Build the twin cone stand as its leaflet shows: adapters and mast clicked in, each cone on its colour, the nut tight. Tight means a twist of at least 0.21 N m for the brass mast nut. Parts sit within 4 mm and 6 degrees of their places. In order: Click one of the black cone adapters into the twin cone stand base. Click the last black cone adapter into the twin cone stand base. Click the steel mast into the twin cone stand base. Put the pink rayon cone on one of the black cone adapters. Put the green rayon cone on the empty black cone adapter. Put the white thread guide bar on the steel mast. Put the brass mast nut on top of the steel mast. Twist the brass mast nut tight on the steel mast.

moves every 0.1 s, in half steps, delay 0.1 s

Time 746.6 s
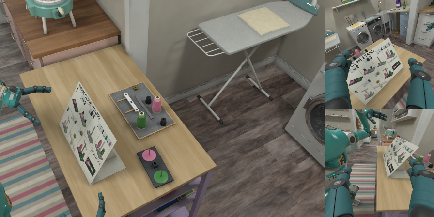C548 R449784375454518587587488549126t500425646i512574647m488574647e430822292 L395751471593538500488529405126t500575645i512426647m488426647e323784520

hold
R500494500 L500494500
R499480498e500484504 L497482499e507486500
R497464499501500497500e497468507 L496466498501500497500e510472501
R497450499e495454508 L496452498e506460499
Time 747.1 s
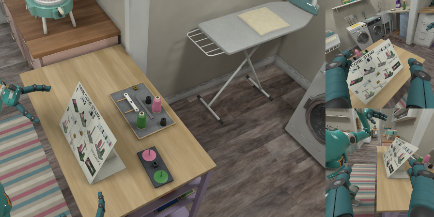C548 R449780374454518587587488549126t500425646i512574647m488574647e431820292 L394748471593537500488529405126t500575645i512426647m488426647e324782520

R498444501e496448509 L496444500e503450498
R498444501e495446508 L496444500e498450497
R497452499499500498500e491450505 L497452499502500499500e493456497
R497458499e489452504 L499458498e492460498
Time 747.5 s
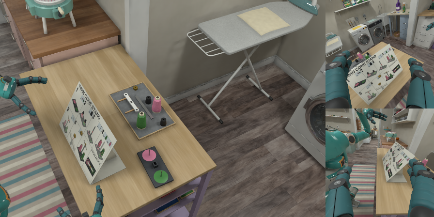C548 R449768374454518587586487548126t500425646i512574647m488574647e430809294 L393736471593536500489529405126t500575645i512426647m488426647e324772519

R498458501e487452505 L498460497499500498500e489462497
R500456500e485450506 L496458498e486460497
R500458500e483448507 L497460499e484460496
R500460500e482448508 L500460500e481460495
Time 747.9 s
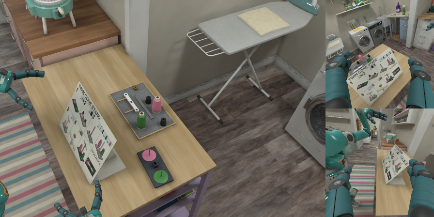C548 R448759374454519587586486549126t500425646i512574647m488574647e428798295 L393727471594535500489529405126t500575645i512426647m488426647e322763519

R500466500e479452512 L503464501e478460494
R504478502e476456514 L505476501499500503500e475466494
R507496503499500503500e475466513 L510492501500500504500e478478494
R507510503e485490509 L511504503
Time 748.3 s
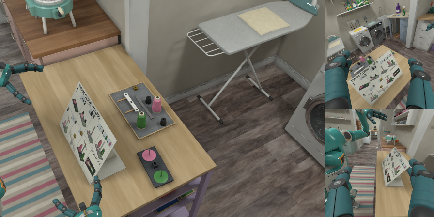C548 R449752374454518587586486549126t500425646i512574647m488574647e423787298 L394720471593536500489529405126t500575645i512426647m488426647e317754517

R505512501 L508508502499500503500
R503504501498500501500 L503504501
hold
hold
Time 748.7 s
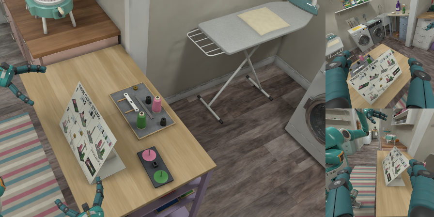C548 R450754375453518587586488549126t500425646i512574647m488574647e421787299 L395722471592538500488529405126t500575645i512426647m488426647e316754517

hold
B500499501
B501498501
B501497502
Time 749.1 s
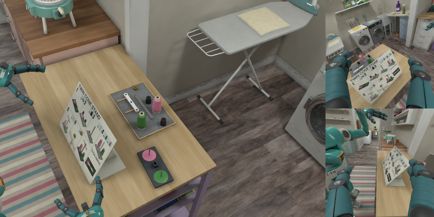C548 R449754375453518587586488549126t500425646i512574647m488574647e422786299 L395721471592538500488529405126t500575645i512426647m488426647e316753517

B501496503
B502495505
R499498498 B503493505
B503492506
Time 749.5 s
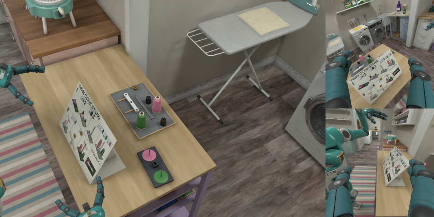C548 R450754374453518586586488550126t500425646i512574647m488574647e423786298 L395721470593538501490529405126t500575645i512426647m488426647e316753515

B503491506
B503490508
B504489508
B505488509
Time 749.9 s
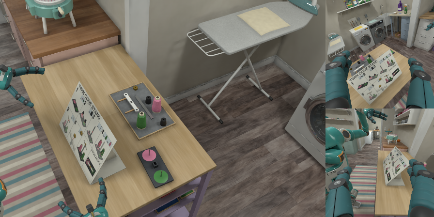C548 R453754373451518585585488552126t500425646i512574647m488574647e427786297 L395721468592538503491529405126t500575645i512426647m488426647e315753512

B505487510
B505486511
B505485512
B506484513
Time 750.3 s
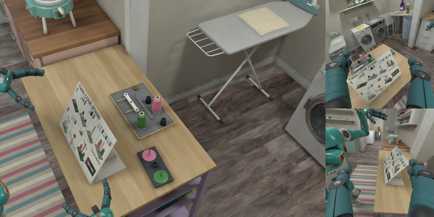C548 R457754372448518583583488555126t500425646i512574647m488574647e435786294 L396721465592538506495529404126t500575645i512426647m488426647e314753505

B506483513
B507482514
B507481515
B508479516
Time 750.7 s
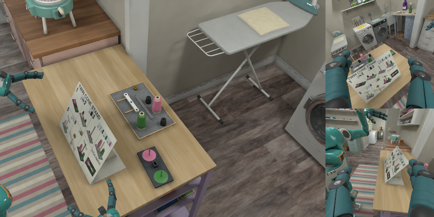C548 R461754371445518581581488558126t500425646i512574647m488574647e440786293 L397721461592538510498529404126t500575645i512426647m488426647e314753500

B508478516
B508478517
B508477518
B509476519
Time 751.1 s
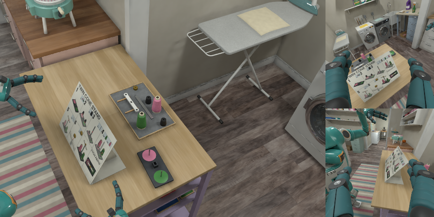C548 R467754369441518578578488562126t500425646i512574647m488574647e450786290 L399721456591538514503529404126t500575645i512426647m488426647e313753491

B510475519
B510474520
B510473521
B510472522
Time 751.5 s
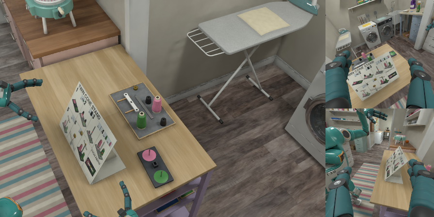C548 R474754368436518575574488566126t500425646i512574647m488574647e462786288 L401721451590538520509529405126t500575645i512426647m488426647e314753480

B511472522
B511471522
B511470523
B512469524
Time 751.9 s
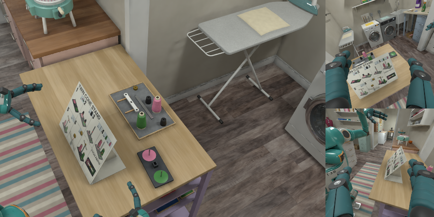C548 R482754367431518570569488571126t500425646i512574647m488574647e475786287 L403721445589538526515529405126t500575645i512426647m488426647e314753468

B512468525
B512468525
B512467525
B513466526
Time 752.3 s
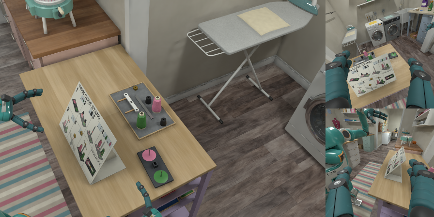C548 R491754366426518565564488576126t500425646i512574647m488574647e489786286 L406721438587538532522529407126t500575645i512426647m488426647e316753455

B513466527
B514465527
B514464527
B514464528
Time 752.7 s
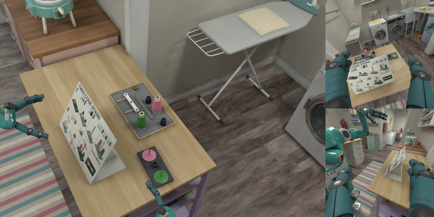C548 R501754367421519559558488581126t500425646i512574647m488574647e505786286 L410721431584538539530529409126t500575645i512426647m488426647e319753441

B514464529
B514463529
B514462529
B515462529
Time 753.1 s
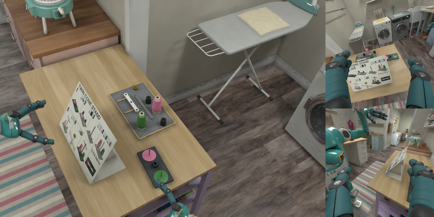C548 R511754368416519552550488586126t500425646i512574647m488574647e522786288 L415721425580538546537529412126t500575645i512426647m488426647e324753427

B515461530
B515461530
B515461531
B515460531
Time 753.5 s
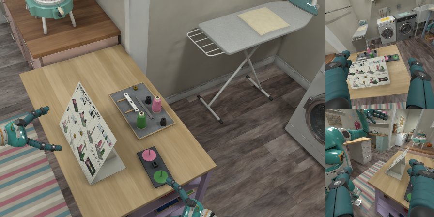C548 R522754370412518544543488590126t500425646i512574647m488574647e540786292 L421721418576538553545529416126t500575645i512426647m488426647e330753412

B515460531
B516460531
B516459531
B516459532
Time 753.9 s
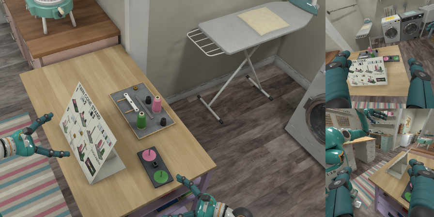C548 R532754373408518536534488593126t500425646i512574647m488574647e558786297 L428721411570538560553529420126t500575645i512426647m488426647e337753397

B516459532
B516459532
B516459532
B516458532
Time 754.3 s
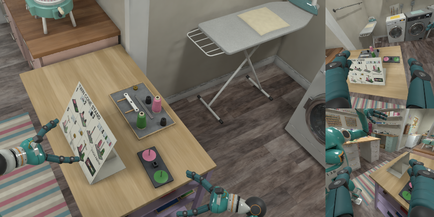C548 R543754378405518527525488596126t500425646i512574647m488574647e576786304 L436721405564538567560529426126t500575645i512426647m488426647e347753382

B516458532
B516458532
B516459533
B516459533
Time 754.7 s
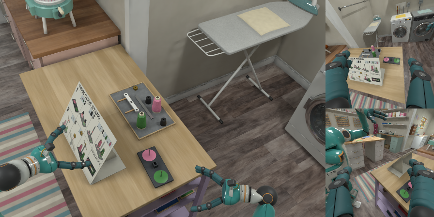C548 R554754383403518517515488598126t500425646i512574647m488574647e593786313 L444721400557538573567529432126t500575645i512426647m488426647e358753369

B516458532
B516458532
B516459532
B516459532
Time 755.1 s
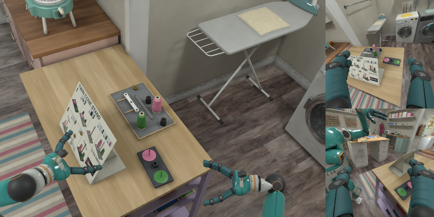C548 R563754389402518508506488599126t500425646i512574647m488574647e610786324 L453721396550538578574529439126t500575645i512426647m488426647e370753356

B516459532
B516459532
B516459531
B516459531
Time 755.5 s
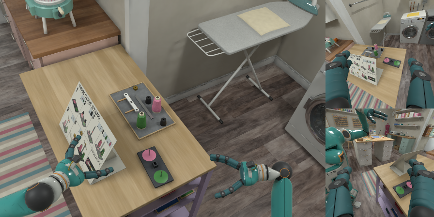C548 R572754397402518498496488599126t500425646i512574647m488574647e625786336 L461721392542538582579529446126t500575645i512426647m488426647e383753345

B515460531
B515460531
B515461531
B515461531
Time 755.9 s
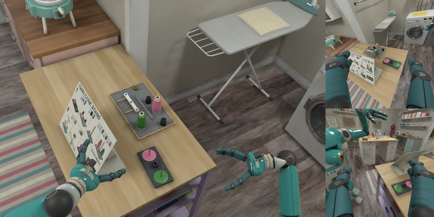C548 R580754404402518489487488598126t500425646i512574647m488574647e638786349 L470721390534538586584529454126t500575645i512426647m488426647e396753335

B515461530
B515461530
B515462529
B514463529
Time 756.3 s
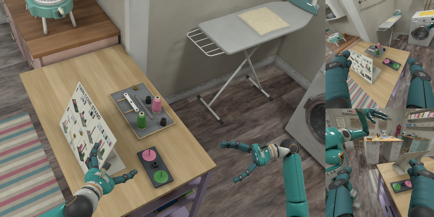C548 R587754413404518480478488597126t500425646i512574647m488574647e650786363 L479721388526538589588529462126t500575645i512426647m488426647e411753327

B514463529
B514463528
B514464528
B514465527
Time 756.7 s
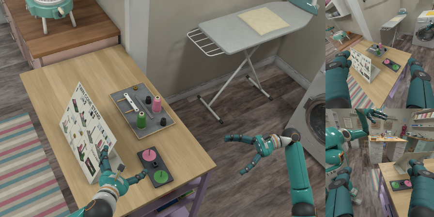C548 R593754421406518472470488595126t500425646i512574647m488574647e660786377 L488721387519538591591529469126t500575645i512426647m488426647e425753320

B513466527
B513466526
B513466526
B512467525
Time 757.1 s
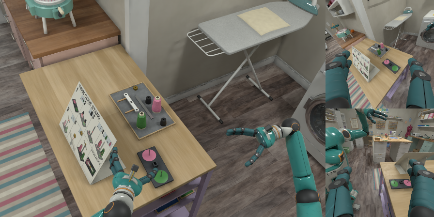C548 R598754429408519465462488592126t500425646i512574647m488574647e669786391 L495721387511538592593529477126t500575645i512426647m488426647e438753315

B512468525
B512469524
B512470524
B511470523
